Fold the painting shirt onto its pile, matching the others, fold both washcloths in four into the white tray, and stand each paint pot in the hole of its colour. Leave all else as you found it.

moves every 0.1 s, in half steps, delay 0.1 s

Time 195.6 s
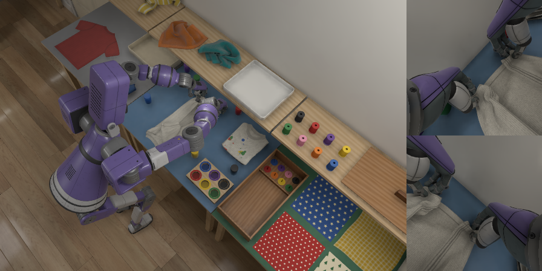C562 R525904502500600494563505577002t516544620i521559623m504561624r487560621e491828418 L499904529494600500412494454003t516457621i521441624m504437624r487439622e408833516

Rt500503499r500498500 Lt500496499i500504499m500502500r500502500
Rm500498500 Lm500502500
Lr500502500
Rt500504499i500496500 Lt500496499i500505499m500502500
Rr500499500
Rm500498499 Lt500495499m500502500r500501500
Rt500505499i499495499r500498500 Li499506498r500501500
Rm501497499 Lt500494498r500502500
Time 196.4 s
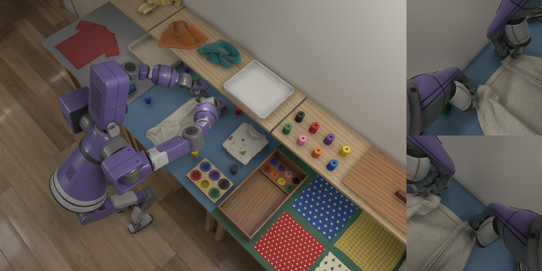C562 R525904502500600494563505577000t516544621i521559624m504559624r487558621e491828418 L499904529494600500411494454000t516456621i521441625m504440624r487442622e408833516

Li499507498m500502499
Rt501506498i500494498m500497500r500499500
R501502498r500499500 L500502500
Lt500494498m500502500r500501500
Rt500507498m500497499r500499500
R498500499 L498500499
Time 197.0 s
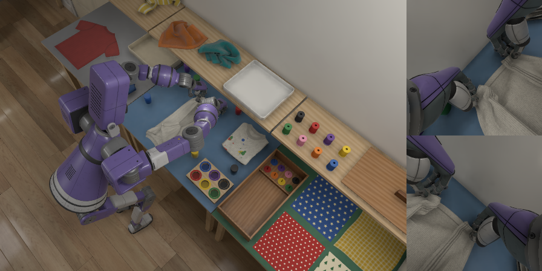C562 R525904502500600494563505577000t516544621i521559625m504558624r487556621e491827418 L499904529494600500411494454000t516456621i520441625m504441624r487444622e408833516

R492492494501500498500r500499500 L497492498501500498500t501493497m500502499
R485480487504502498500i500493498m501497499r500499500e518468478 L496480495502502494500i500508497
R477466481506502495500t500507497 L493466490503504492500
R470456476507500493500i499492498m500497499r500499500 L486456485504504491500
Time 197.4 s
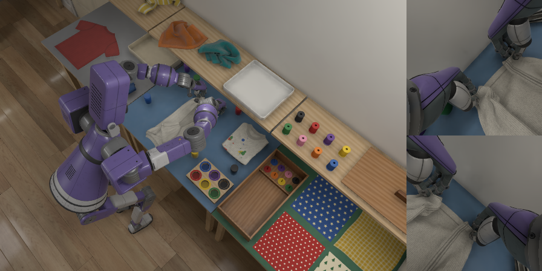C562 R522901500502600496564502577000t516545622i521559625m504557624r487555621e494822414 L498901528497600502411498455000t516456621i521441625m504442624r487445622e405832518

R466450476507500493500m500497499 L480450480504502491500
R469448475506500495500 L475450477503500492500t500493498m500502500
R467448477507500497500t501508497m500497499r500499500 L470450474505500493500e459470523
R469450475505500496500 L465450473505500493500
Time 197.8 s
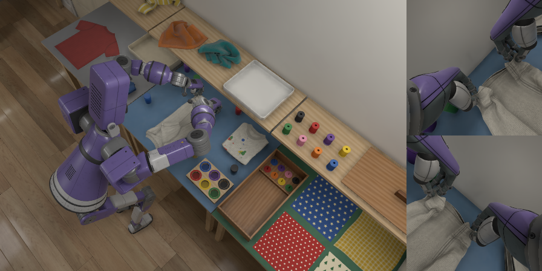C562 R516891496506600501564496577000t516544622i520558625m504556624r488554621e498815408 L494892525502600504411504455000t516456622i521441625m504442624r487445622e399828522

R467454474506500495500i500492497e510462465 L464452472503500492500t500493497r500501500
R465456473506500495500t501509497e509470467 L464456472503500492500m500502499
R462460471506500495500e508472464 L462460471503500492500t500493497
R462462468506500495500 L463462469503500492500
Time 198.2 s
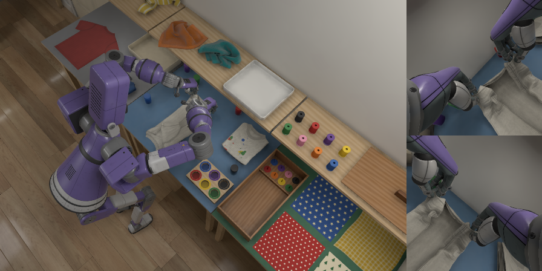C562 R509882490510599506564489576000t516544622i521558625m504556624r488553621e500809400 L487882519508599508411511456000t516455622i521441625m504443624r487445622e390824526

R466470471505500496500 L465470473502500494500
R475478480505500496500m500497499 L473478479503500495500
R485488490 L485490490
hold
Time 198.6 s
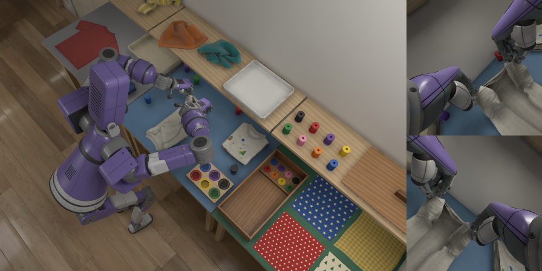C562 R503876485513599510563484576000t516545622i521558625m504556624r488553621e502805394 L480876514513599510412516456000t516455622i521441625m504443624r487446622e383822528

Rr500499500 L500500500
hold
hold
hold
hold
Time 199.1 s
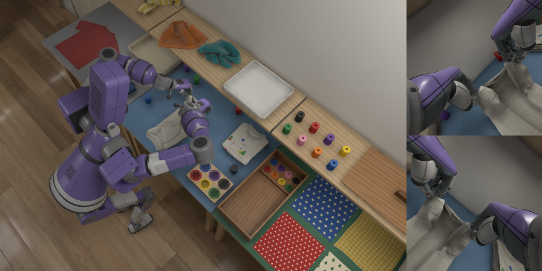C562 R503876485513599510563484576000t516545622i521558625m504555624r488552621e502805394 L480876514513599510412516456000t516455622i521441625m504443624r487446622e383822528

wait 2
B498500500
B490500500
B476500500
B461500500
B449500500
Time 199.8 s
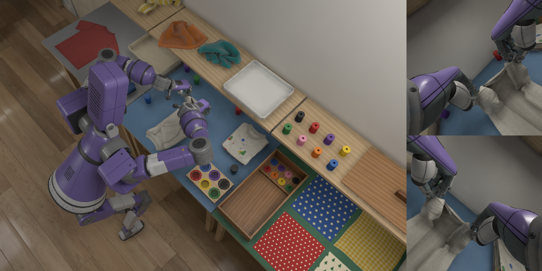C562 R501876483513599510563484576000t516545622i521558625m504555624r488552621e498805391 L478877512512599510412515456000t516455622i521441625m504443624r487446622e380822525

B440500500
B436500500
B436500500
B441500500
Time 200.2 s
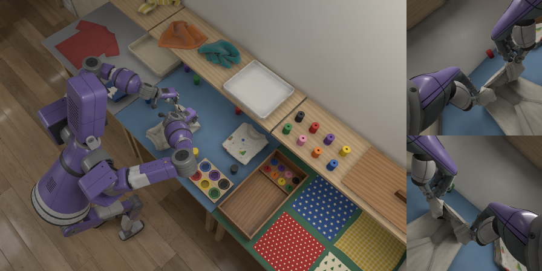C562 R482876469513599510563484576000t516545622i521558625m504555624r488552621e481805377 L460876497513599510412516456000t516455622i521441625m504443624r487446622e362822511

B451500500
B463500500
B478500500
hold
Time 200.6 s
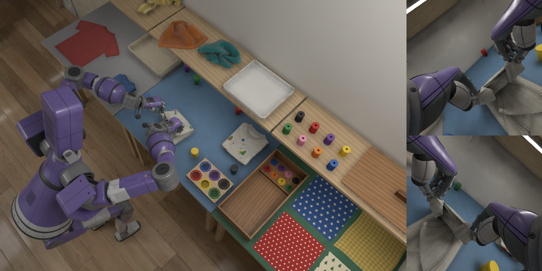C562 R465876455513599510563484576000t516545622i521558625m504555624r488552621e464805364 L442876484513599510412516456000t516455622i521441625m504443624r487446622e346822498

hold
hold
hold
hold
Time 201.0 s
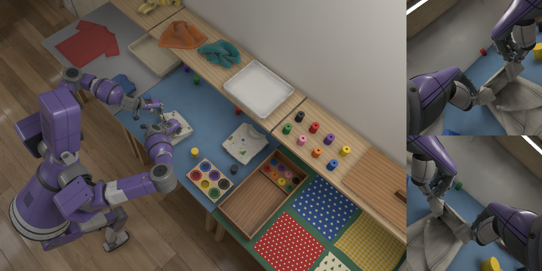C562 R465876455513599510563484576000t516545622i521558625m504555624r488552621e463805363 L442876483512599510412516456000t516455622i521441625m504443624r487446622e344822497

hold
hold
hold
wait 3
R492506494 L493506495
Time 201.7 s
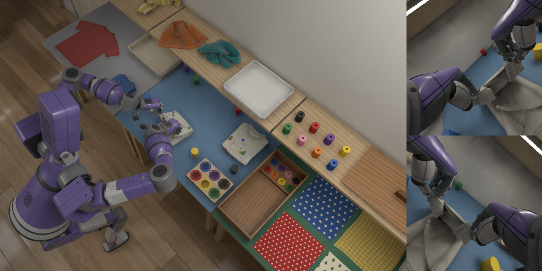C562 R464876454513599510563484576000t516545622i521558625m504555624r488552621e463805363 L441876483513599510412516456000t516455622i521441625m504443624r487446622e344822497

R482512487501500498500 L485512490501500498500
R472520480504500498500 L474520484502500497500
R464526474504500498500 L470526481503500495500
R464528472504500498500 L468530480
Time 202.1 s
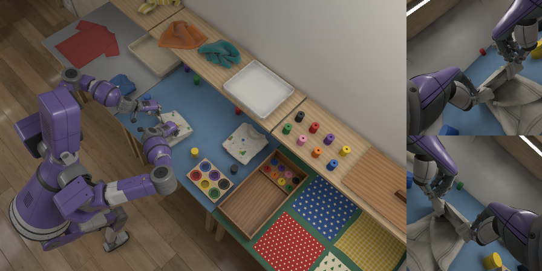C562 R460879451514598512563482576000t516545622i521558625m504555624r488552621e463807362 L438879481514598511412518456000t516455622i521441625m504443624r487446622e342824497

R465530473504500498500e501518498 L469530478501502496500
R466532476505500496500e502524497 L470532476501502496500
R466534476503500495500e500528503 L471532479502500494500
R469536475505500496500e502532497 L471536479503500495500
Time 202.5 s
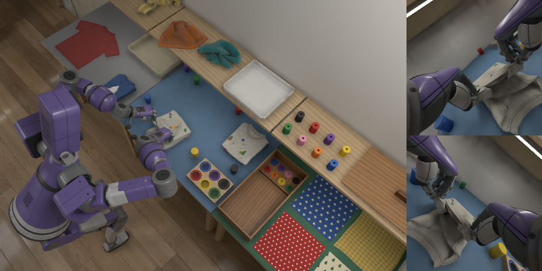C562 R453885446517598515562478575000t516545622i521558625m504555624r488552621e464812360 L432885476518598512412521457000t516455622i521441625m504443624r487446622e337828497

R470536476505500496500e501534498 L472536477503500495500
R475532480e500530500 L477532481
R482524484501500498500e499522502 L483524486502500497500
R491514491501500498500e499512502 L490514493
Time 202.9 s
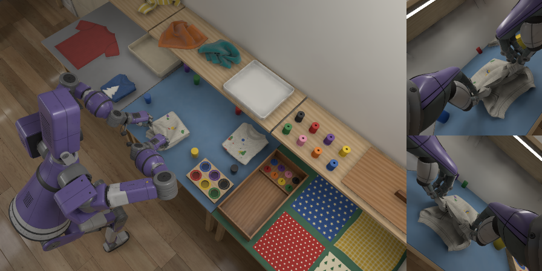C562 R447892442519597517562475574000t516545622i521558625m504555624r488552621e464818360 L427892472521597514413525457000t516455622i521441625m504443624r487446622e334833497

hold
L500500500
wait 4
R500498500
hold
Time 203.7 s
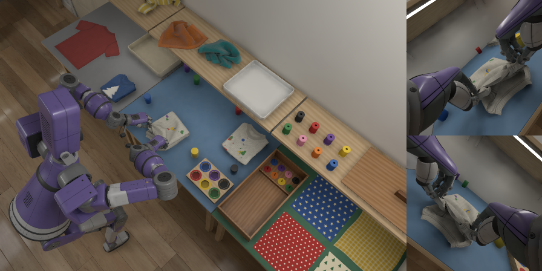C562 R447893441519597518562474574000t516545622i521558625m504555624r488552621e464820360 L426893471521597515413526458000t516455622i521441625m504443624r487446622e333835497

hold
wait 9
R498504499501500498500 L498504499500500497500
R497510498504500498500 L495510497501500496500
R493516495504500498500 L493516495501500496500
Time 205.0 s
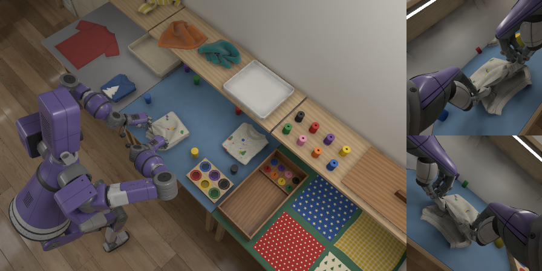C562 R447893441520596518562474574000t516545622i521558625m504555624r488552621e464820360 L426893471522596515413526458000t516455622i521441625m504443624r487446622e333835497

R493518493505500496500 L493520493503500495500
R495518494 L493518493503500495500
R496514495502500497500 L495514494502500497500
L497506498
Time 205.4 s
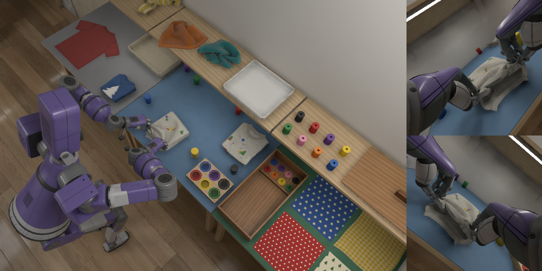C562 R445896440521595521561470573000t516545622i521558625m504555624r488552621e464824360 L424896470525595516414530458000t516455622i521441625m504443624r487446622e332838496

R498502499501500498500
hold
hold
R498500499 L498502499
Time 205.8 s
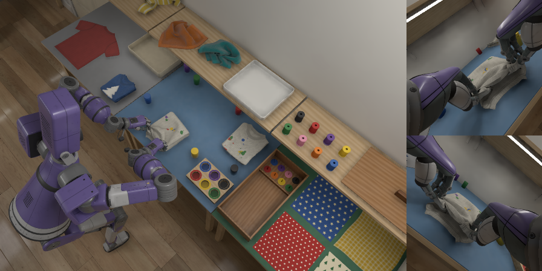C562 R445897440523595522561469573000t516545622i521558625m504555624r488552621e464825360 L424897470526595517414530458000t516455622i521441625m504443624r487446622e332839496

Rt500502499i500495498m501501500r500504501 Lt500499500i500505499m500499500r500497500
R497500498t500491501i500502499m500506500r500509500 L497500498t499509502i500498500m500494501r500492500
R497500498t499483502i500507500m500510501r500509500 L497498498t499516503i500493501m500491501r501492499
R497494498t499483502i500509501m500510501r500508499 L497494498t499517502i500492500r500491500
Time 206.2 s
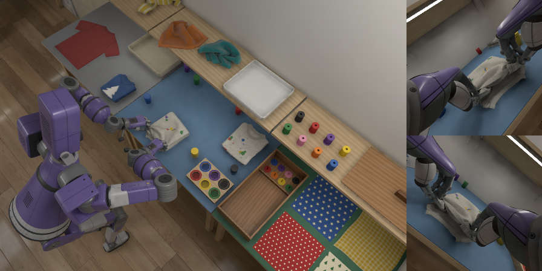C562 R445897439523595521561469573002t516541623i521559624m504559624r488558622e464825360 L424897470526595517414530458004t516459623i521441625m504440625r487441622e331839496

R497490498i500507501m500506501r500508500 L497490498t500511501r500494500
R497486498t500496500i500502500e502486501 L497488498i500498500e500488503
R497488498t500499500 L497488498t500501500r500498500
R497486498r500501500 L497486498
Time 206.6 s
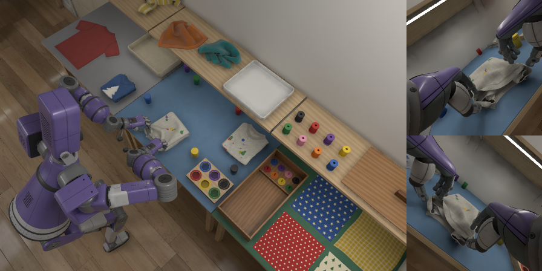C562 R444895439523595522561469573024t515527624i521566625m504566625r487567621e464824360 L423895469526595517414530458024t515473624i521434625m504434625r487434622e331838496

R497488498 L497488498
L498492499
hold
hold
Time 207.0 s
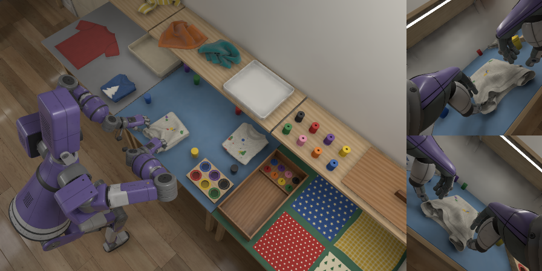C562 R444893438523595521561469573024t515527624i521566625m504566625r487567621e464823359 L422893469526595517414530458024t515473624i521434625m504434625r488433622e331837496

hold
hold
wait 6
R513492509499500502500t500495500i500506500m500506500r500505500 L510492510499500502500t500505500i500495500m500495500r500495500
R527484521497500505500t500489500i500511500m500511500r500511500 L522484518498500503500t500510500i500489500m500489500r500489500
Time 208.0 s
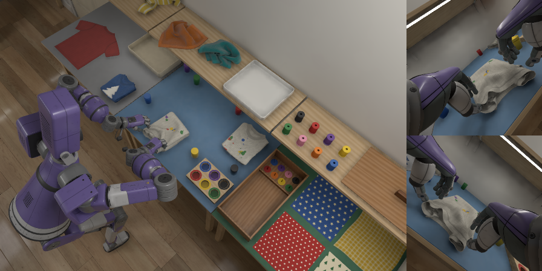C562 R444893439523595521561469573024t515527624i521566625m504566625r487567621e464823359 L423893469526595516414530458025t515473624i521434625m504434625r488433622e331837496

R543476533494500505500e502466501 L536474528495500507500t500510500
R551474542491500506500e501460506 L546472535496500509500
R558476546491500509500e497460515 L551476542495500511500
R558484546491500509500 L553486543495500511500
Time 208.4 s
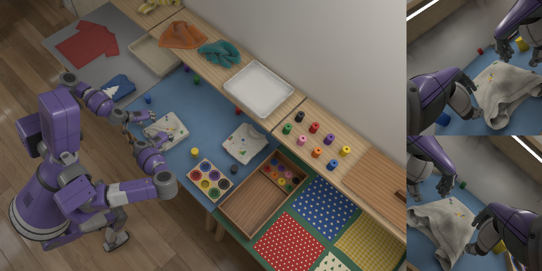C562 R453888446519597517562475574045t515517624i521577625m504577625r487578621e464817360 L430889475520597514413525457045t515483624i521423625m504423625r487422622e335832497

R558492546490500507500 L553492543495500511500e540474499
R560496547490500507500 L556496545495500511500
R560502547490500507500 L558500546495500511500
R560506547490500507500 L558504546495500511500
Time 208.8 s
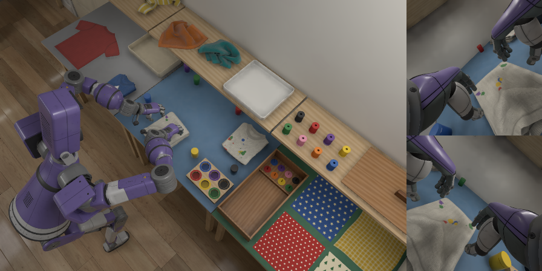C562 R464887455513599510563485576046t515516624i521577625m504577625r487578621e463812365 L441888484512599510411515457046t515484624i521423625m504423625r487422622e343827497

R560506550491500509500e485496546 L561506549495500511500
R558510546491500509500e481496550 L560510547495500511500
R548510539493500507500e483508544 L553512540496500509500
R538510529494500505500e487516532 L541510532497500508500
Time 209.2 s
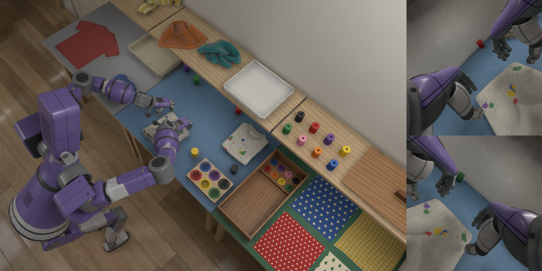C562 R476889464507600503564494577046t515516624i521577625m504577625r487578621e460811374 L453889493504600506410506456046t515484624i521423625m504423625r487422622e355826493

R522506518e492510519 L522506518
L507502507
hold
hold
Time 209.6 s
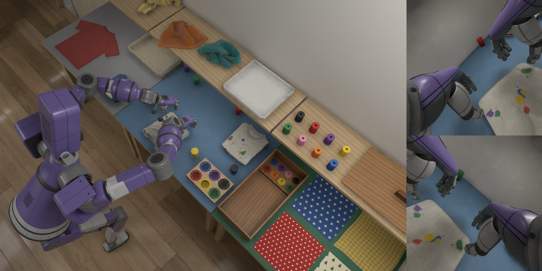C562 R480890467505600501564497577046t515516624i521577625m504577625r487578621e458813378 L457890496501600505410503456046t515484624i521423625m504423625r487422622e361826491

hold
hold
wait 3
R503506502496502502500 L506506502498500503500
R505514503495502504500 L510512503495500507500
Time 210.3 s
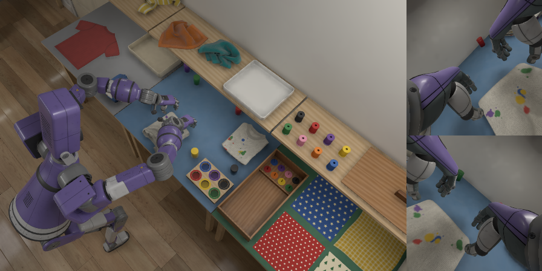C562 R480890467505600501564496577046t515516624i521577625m504577625r487578621e458813378 L457890496502600505410503456046t515484624i521423625m504423625r487422622e361826491

R507522507491502506500 L515520503495500511500
R507528507489502509500 L515526506494500513500
R506530509487504511500 L517528504494502513500
R504530505490504510500 L512530504494502513500
